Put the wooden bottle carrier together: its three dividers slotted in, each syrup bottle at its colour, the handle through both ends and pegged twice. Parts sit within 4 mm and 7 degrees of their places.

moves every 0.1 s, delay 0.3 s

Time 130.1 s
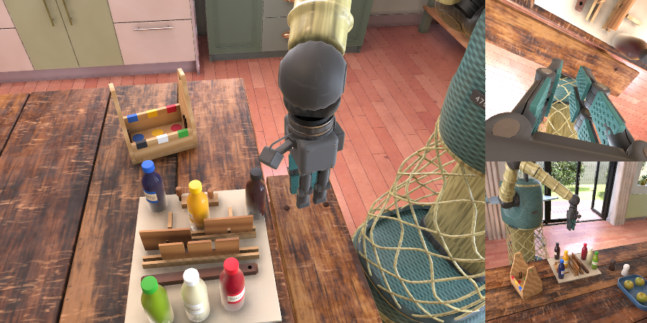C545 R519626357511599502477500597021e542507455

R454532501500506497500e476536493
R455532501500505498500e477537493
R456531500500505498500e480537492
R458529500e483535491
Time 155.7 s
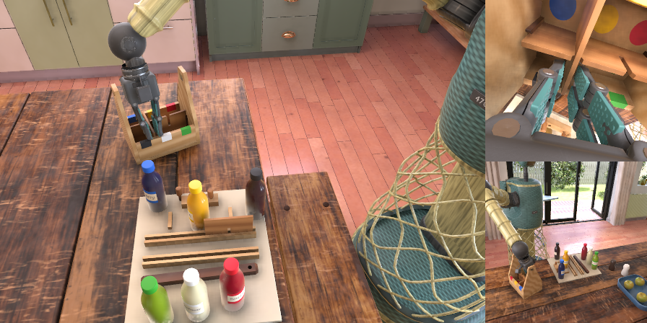C545 R435664445513596476589500546017e518545508

R501487499
R503476496500499500500e506488503
R508468490500498500504e508483503
R518467480500494500500e509479498
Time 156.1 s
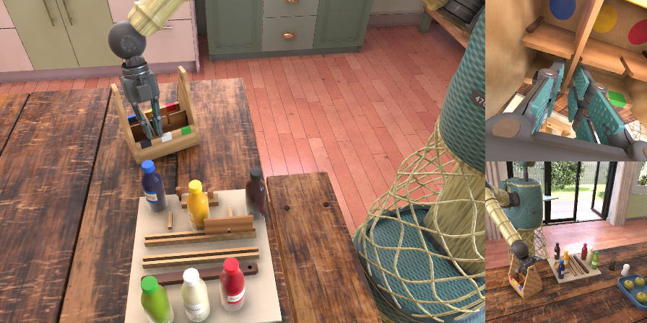C545 R435661445513596476589500545017e519543508

R527472470500490500500e509478492
R531479464500486500500e507482488
R532485463501484500500e504487486
R532489464501482500500
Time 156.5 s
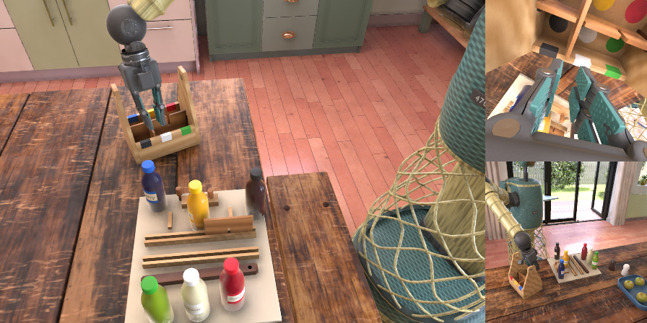C545 R442649438514596476585500553021e522535508

R532490464500482499500
R532490464500482499500
R532490464500482500500e501494483
R532490465500482500500
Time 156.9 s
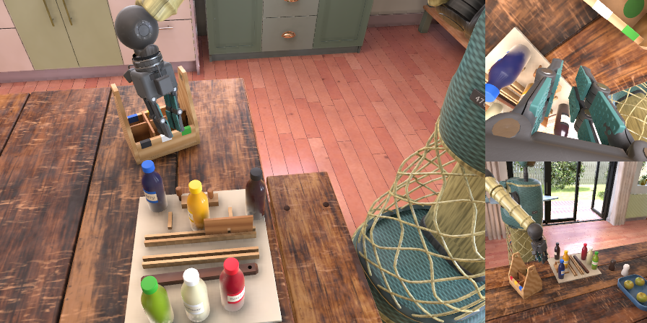C545 R456643422520596482569500572021e524529501

R532491465499482499500
R532491464500482499500
R531491464500482500500e501496478
R532492463500482500500e501497478
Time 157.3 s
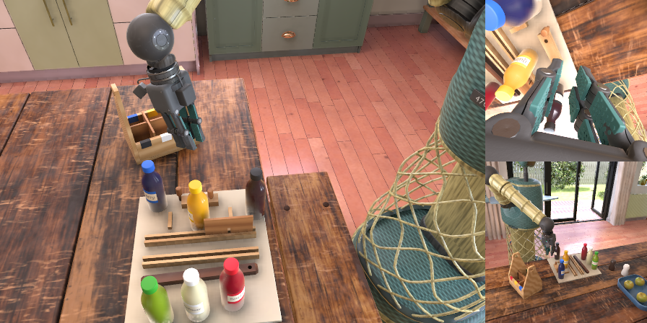C545 R469639407524596487547500588021e525526493

R532495464500482499500e500499476
R531501465500482499500
R531507464499482500500
R530517466499483500500
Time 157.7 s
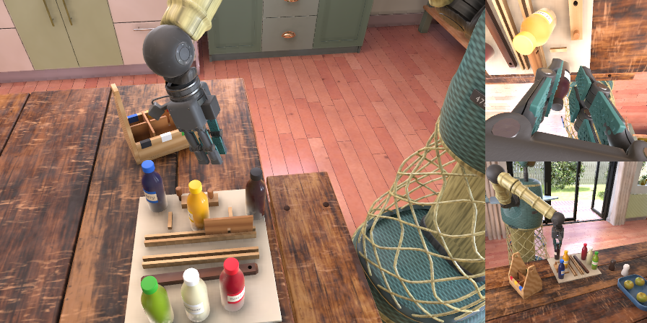C545 R481636393526596494525499597021e525524486

R527527471500485500500e494515471
R518536480500490500500
R509536489500494500500
R505527496
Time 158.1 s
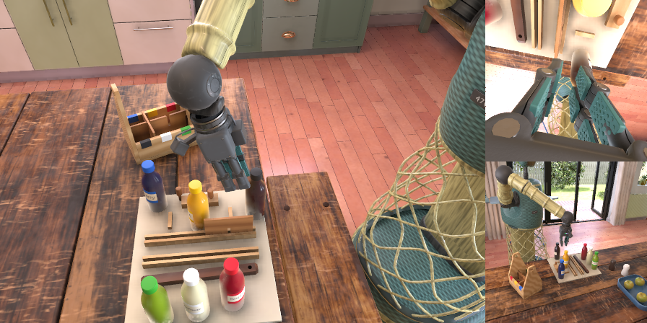C545 R495643377527596502497499600021e524527469

R502516498
R500507500499500500500
R500502500
hold
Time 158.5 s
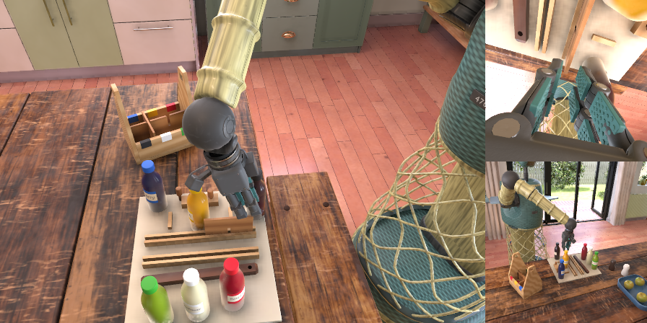C545 R498655374527596503491499600021e522533463

hold
R500503500
R500508500
R500515500e495510498
